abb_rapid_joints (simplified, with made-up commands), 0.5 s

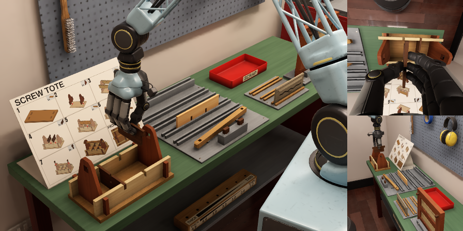R joints 25 36 25 109 -15 39 -67, 689 -42 200, 1 8 -100, 26 96 8, 0, tips 0 -13 175, 30 12 178, 0 11 178, -30 11 178. Torso joints 601. Camera -74 1000 1043, 43 -73 -54, -86 -50 0
MoveAbsJ [24.9,35.7,24.6,108.7,-15.3,38.6,-67.2], v10, fine, tool0;
g_MoveTo 0.5;
Set_thumb [0.0,-13.2,175.2];
Set_index [30.3,11.6,177.9];
Set_middle [0.0,10.5,177.7];
Set_ring [-30.3,11.0,177.9];
Set_torso [601.3];

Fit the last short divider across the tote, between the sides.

MoveAbsJ [22.4,41.2,21.7,109.4,-18.1,31.9,-65.5], v150, fine, tool0;
g_MoveTo 0.0;
Set_thumb [0.0,10.5,163.3];
Set_index [30.3,-1.5,172.7];
Set_middle [0.0,-1.8,172.2];
Set_ring [-30.3,-1.8,172.8];
